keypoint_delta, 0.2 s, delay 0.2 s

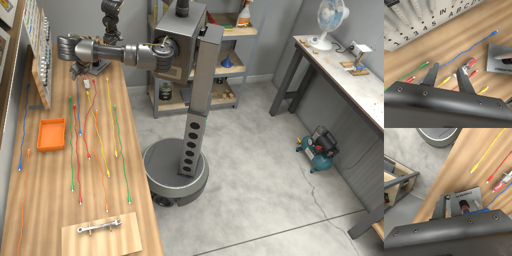R -374 1054 1590, -1 100 0, -48 0 -88, 12. L -535 1076 1340, -41 88 22, 47 0 88, 43. Base. Camera 2050, 9 73 68, 99 -12 0

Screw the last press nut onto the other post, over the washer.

R464421493477499497525500502 L500500500 B500500500
